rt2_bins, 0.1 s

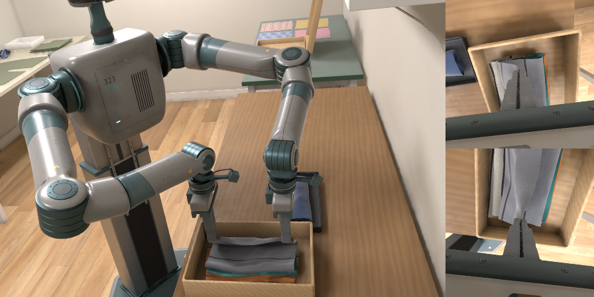R 491 -59 103, -1 0 -100, 59 -81 0, 2. L 659 62 103, 0 0 -100, 58 -81 0, 3. Base. Camera 1221 -590 895, -66 56 -50, 70 71 -13

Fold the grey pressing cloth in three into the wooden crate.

0 132 123 123 128 128 128 255 131 123 123 128 128 128 255 128 128 128
